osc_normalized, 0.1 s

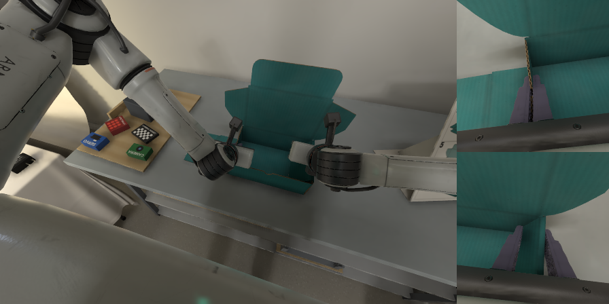R 539 -113 59, 72 -2 -69, -3 -100 -1, 37. L 523 104 21, 75 -1 -66, -1 -100 0, 3. Base. Head 17 52. Camera 140 22 488, 59 18 -79, 29 -96 0

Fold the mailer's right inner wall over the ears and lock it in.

[-0.002, -0.013, -0.015, 0.000, 0.000, 0.000, 0.44, 0.000, 0.000, 0.000, 0.000, 0.000, 0.000, 1.00, 0.000, 0.000, 0.000, 0.000, 0.000]
